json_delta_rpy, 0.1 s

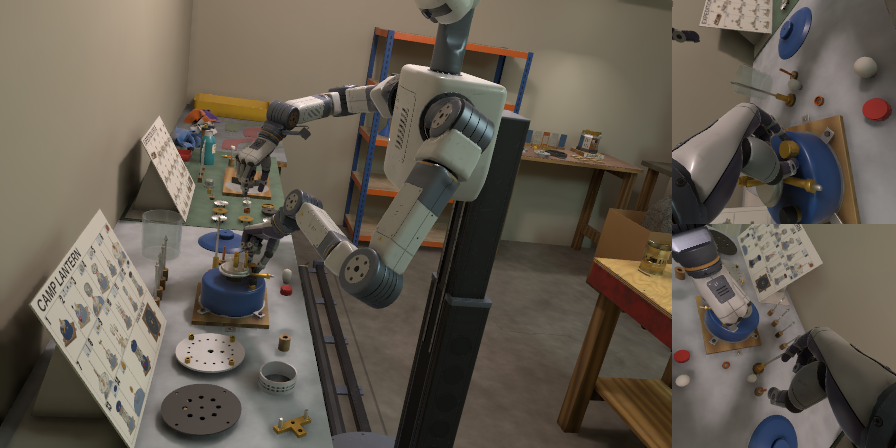R 443 -216 1063, 0 0 -100, 71 70 0, 27, tips 15 18 124, 15 77 126, 6 44 74, -10 40 66, -22 39 60. L 432 -39 917, 31 18 -93, -48 88 1, 17, tips 16 -25 124, 17 -68 126, 6 -45 63, -10 -42 56, -22 -42 51. Base. Camera 513 1325 1538, -19 -92 -33, -98 14 15

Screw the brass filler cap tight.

{"left": {"position": {"x": 0.1, "y": -0.3, "z": 0.7}, "rotation": {"roll": 0.1, "pitch": -0.4, "yaw": 12.0}, "grip": 0.18, "middle": {"middle_x": 0.0, "middle_y": 1.0, "middle_z": 2.0}, "ring": {"ring_x": 0.3, "ring_y": 1.9, "ring_z": 2.6}}}
